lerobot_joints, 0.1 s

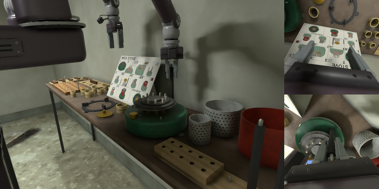R joints -14 49 31 55 0 44 147, 543 -66 200, 0 0 -100, 74 -67 0, 24. L joints 15 39 -6 103 0 43 -15, 478 296 338, 0 0 -100, 0 100 0, 94. Torso joints 878. Base. Camera -36 -625 352, 57 77 -28, 80 -60 -6
{"right_j1.pos": -14.3, "right_j2.pos": 49.4, "right_j3.pos": 31.4, "right_j4.pos": 55.1, "right_j5.pos": -0.1, "right_j6.pos": 44.2, "right_j7.pos": 146.7, "right_grip.pos": 25, "left_j1.pos": 14.6, "left_j2.pos": 39.3, "left_j3.pos": -5.7, "left_j4.pos": 103.3, "left_j5.pos": 0.4, "left_j6.pos": 42.8, "left_j7.pos": -14.9, "left_grip.pos": 100, "t1.pos": 877.6, "forward.pos": 0.0, "left.pos": 0.0, "turn_left.pos": 0.0}

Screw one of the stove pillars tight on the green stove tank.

{"right_j1.pos": -14.2, "right_j2.pos": 49.3, "right_j3.pos": 31.4, "right_j4.pos": 55.3, "right_j5.pos": -0.2, "right_j6.pos": 44.1, "right_j7.pos": 134.2, "right_grip.pos": 32, "left_j1.pos": 14.6, "left_j2.pos": 39.3, "left_j3.pos": -5.7, "left_j4.pos": 103.4, "left_j5.pos": 0.4, "left_j6.pos": 42.7, "left_j7.pos": -14.9, "left_grip.pos": 100, "t1.pos": 877.6, "forward.pos": 0.0, "left.pos": 0.0, "turn_left.pos": 0.0}
